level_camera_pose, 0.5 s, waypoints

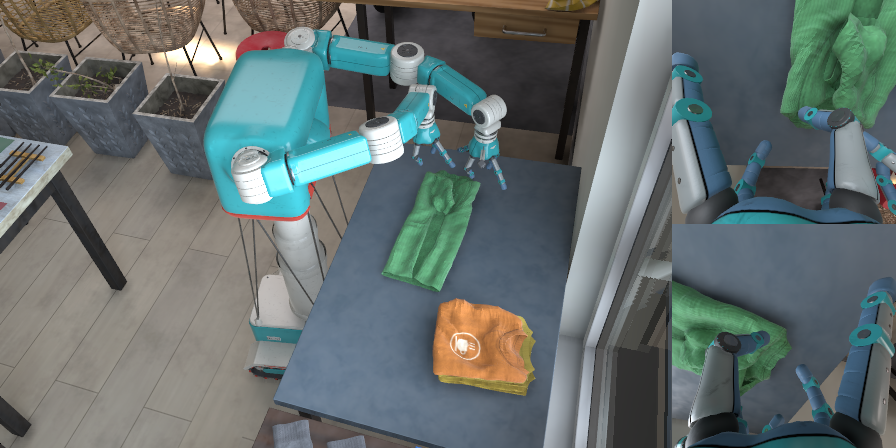R 121 1284 1402, 4 100 -2, 68 -2 74, 46, tips 0 -29 123, 96 0 109, 0 29 123, -93 0 111. L 266 1281 1319, -5 100 1, -85 -3 -52, 46, tips 0 30 123, 96 0 108, 0 -30 123, -93 0 111. Base. Camera 1369, -9 74 67, 99 12 0
R530821600504600498568498574046t500500500i500500500m500500500r500500500 L567820580495600501415497448046t500500500i500500500m500500500r500500500 B500500500

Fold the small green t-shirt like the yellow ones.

R533830599505600498560498580046r497500497 L564830580495600502413497450046r497500497
